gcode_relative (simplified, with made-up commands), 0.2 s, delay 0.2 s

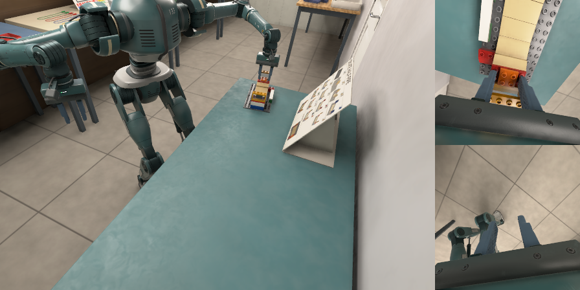R 269 -423 151, 0 0 -100, -28 -96 0, 38. L 329 473 69, 0 0 -100, -83 -56 0, 41. Base. Camera 1052 -521 632, -54 52 -66, 65 75 5

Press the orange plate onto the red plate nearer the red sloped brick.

T2 G91 G1 X0.1 Y-0.9 Z5.9 A0.0 B0.0 C0.0 S38.8
